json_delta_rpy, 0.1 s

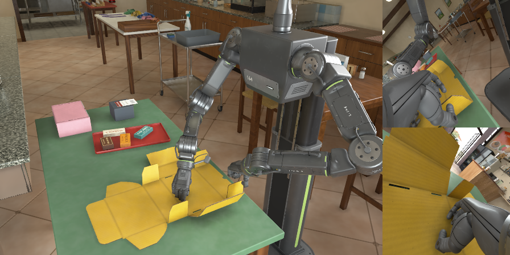R 465 38 0, 1 1 -100, 67 74 1, 15, tips 14 20 90, 14 58 91, 5 37 62, -8 34 55, -18 33 50. L 288 124 77, 0 -14 -99, 0 99 -14, 16, tips 14 -17 90, 15 -56 91, 5 -36 62, -8 -34 55, -18 -33 50. Base. Camera 901 884 796, -43 -78 -46, -88 48 0

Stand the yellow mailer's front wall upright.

{"right": {"grip": 0.24}, "left": {"position": {"x": 0.3, "y": -1.3, "z": -7.8}, "grip": 0.19, "thumb": {"thumb_x": -0.8, "thumb_y": 3.7, "thumb_z": 1.4}, "index": {"index_x": -0.5, "index_y": -2.3, "index_z": 1.4}}}
